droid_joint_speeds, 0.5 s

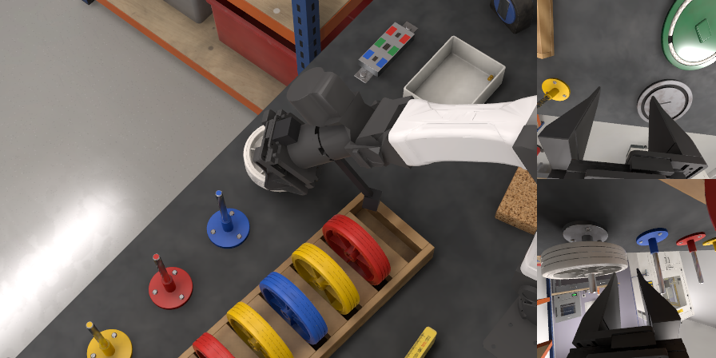R joints 10 0 128 3 74 -13, 453 -193 879, 67 39 -62, -50 87 1, 30. L joints 2 28 72 83 92 3, 399 294 915, -4 3 -100, -1 100 3, 75. Camera -11 215 1996, 37 -31 -88, -75 -66 -8

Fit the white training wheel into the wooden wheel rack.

[0.00, 0.06, 0.06, -0.12, 0.00, 0.00, 0.59, 0.00, 0.00, 0.00, 0.00, 0.00, 0.00, 0.00]
